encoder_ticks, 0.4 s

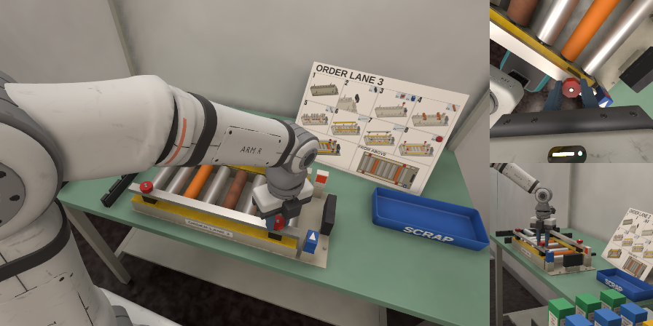R joints 29 3 121 0 56 -74, 398 -190 108, 0 0 -100, 70 -71 0, 29. Torso joints 387. Base. Camera 68 -235 616, 66 25 -71, 36 -93 1
2383,2086,3424,2050,2683,1205,29,387,0,0,2048

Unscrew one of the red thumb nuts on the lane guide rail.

2382,2082,3426,2044,2680,614,0,387,0,0,2048
